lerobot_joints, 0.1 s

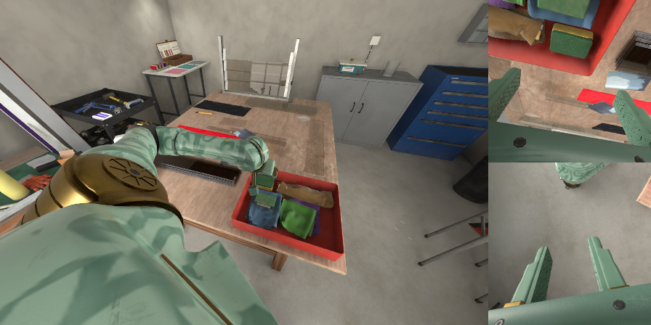R joints 107 35 -95 85 162 -132 -58, 459 -201 365, -31 0 -95, 35 93 -12, 41. L joints 41 70 -53 131 68 -105 -60, 427 362 215, 48 27 -83, -50 86 -1, 102. Torso joints 391. Base. Head 50 42. Camera 102 64 655, 48 57 -67, 77 -64 0
{"right_j1.pos": 106.7, "right_j2.pos": 35.5, "right_j3.pos": -95.2, "right_j4.pos": 85.0, "right_j5.pos": 161.9, "right_j6.pos": -132.0, "right_j7.pos": -58.4, "right_grip.pos": 37, "left_j1.pos": 41.1, "left_j2.pos": 70.1, "left_j3.pos": -52.5, "left_j4.pos": 131.3, "left_j5.pos": 68.4, "left_j6.pos": -105.4, "left_j7.pos": -59.9, "left_grip.pos": 93, "t1.pos": 391.0, "forward.pos": 0.0, "left.pos": 0.0, "turn_left.pos": 0.0, "pan.pos": 50.0, "tilt.pos": 42.0}

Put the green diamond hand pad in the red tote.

{"right_j1.pos": 106.7, "right_j2.pos": 35.5, "right_j3.pos": -95.2, "right_j4.pos": 85.0, "right_j5.pos": 161.9, "right_j6.pos": -132.0, "right_j7.pos": -58.4, "right_grip.pos": 37, "left_j1.pos": 45.0, "left_j2.pos": 73.2, "left_j3.pos": -49.6, "left_j4.pos": 129.9, "left_j5.pos": 79.6, "left_j6.pos": -105.8, "left_j7.pos": -64.2, "left_grip.pos": 93, "t1.pos": 391.0, "forward.pos": 0.2, "left.pos": -0.2, "turn_left.pos": 0.0, "pan.pos": 50.0, "tilt.pos": 42.0}
